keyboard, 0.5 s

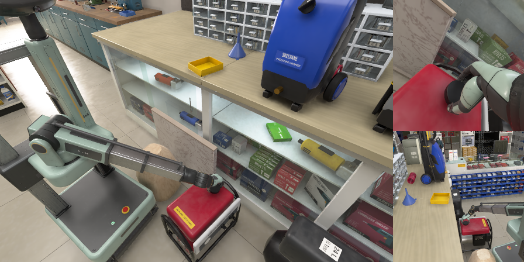R 57 1043 656, 0 100 0, 73 0 68, 59, tips 17 10 125, 21 83 125, 4 83 125, -13 79 121. Camera 1437, -3 67 74, 100 4 0

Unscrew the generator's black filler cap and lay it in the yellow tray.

> a1 r2 s3 q48 x15 thumb -2 0 -1
